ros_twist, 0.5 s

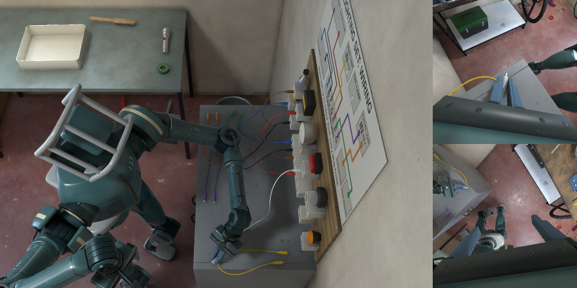R 323 -252 1339, 0 0 -100, 0 -100 0, 110. L 453 6 928, -16 -56 -81, -96 28 -1, 10. Base. Camera 671 -365 2421, -26 46 -85, 88 47 -1

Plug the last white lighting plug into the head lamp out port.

right_twist: {linear: {x: 0.000, y: 0.000, z: 0.000}, angular: {x: 0.00, y: 0.00, z: 0.00}}
right_gripper: {position: 0.110}
left_twist: {linear: {x: 0.009, y: 0.098, z: 0.178}, angular: {x: 0.00, y: 0.01, z: 0.98}}
left_gripper: {position: 0.000}
cmd_vel: {linear: {x: 0.000, y: 0.000}, angular: {z: 0.000}}
